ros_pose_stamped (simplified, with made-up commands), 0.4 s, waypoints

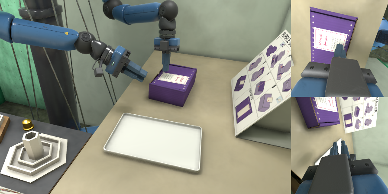R 366 -151 136, 89 10 -46, 46 -5 89, 13. L 423 11 105, 8 -21 -97, -99 10 -10, 0. Base. Camera 546 -811 483, -20 82 -54, 96 26 4
right_pose: {position: {x: 0.3658, y: -0.1508, z: 0.1365}, orientation: {x: 0.602, y: 0.604, z: 0.406, w: 0.328}}
right_gripper: {position: 0.0133}
left_pose: {position: {x: 0.4232, y: 0.0113, z: 0.1045}, orientation: {x: 0.661, y: -0.741, z: 0.107, w: 0.041}}
left_gripper: {position: 0.0000}
base: {forward: 0.0000, left: 0.0000, turn_left: 0.000}

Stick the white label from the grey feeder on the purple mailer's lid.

right_pose: {position: {x: 0.3642, y: -0.1629, z: 0.1493}, orientation: {x: 0.602, y: 0.604, z: 0.406, w: 0.328}}
right_gripper: {position: 0.0604}
left_pose: {position: {x: 0.4125, y: 0.0740, z: 0.1527}, orientation: {x: 0.659, y: -0.745, z: 0.104, w: -0.015}}
left_gripper: {position: 0.0546}
base: {forward: 0.0001, left: 0.0000, turn_left: 0.000}
